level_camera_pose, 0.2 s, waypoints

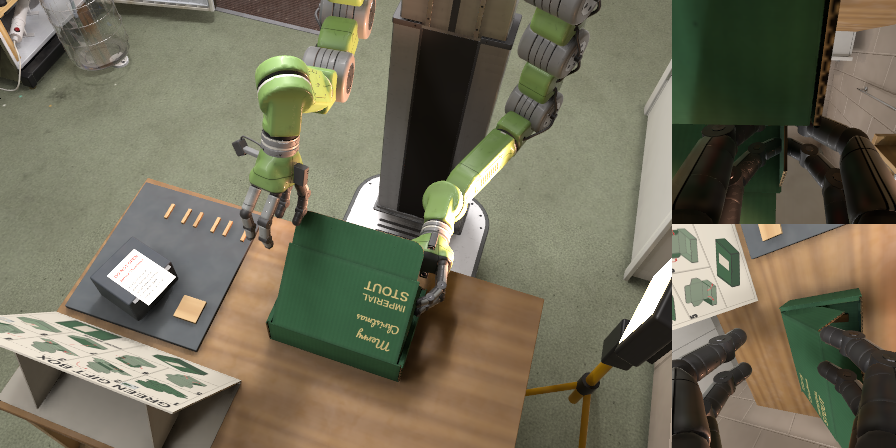R -110 874 588, -12 93 -35, 51 36 78, 65, tips 18 -41 147, 18 41 147, -18 41 146, -18 -41 147. L 141 1029 516, -32 -3 -95, 95 1 -32, 0, tips 18 7 146, 18 -5 145, -18 -7 147, -18 6 146. Base. Camera 1910, 0 83 56, 100 1 0
R472718397488593465551536578065t500500500i500500500m500500500r500500500 L535757379468497405595501468000t500500500i500500500m500500500r500500500 B500500500

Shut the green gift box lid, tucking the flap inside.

R483718391489594467537534586066m500499500 L535757379468496405595501468000t500475484i499532479m500539471r500465474
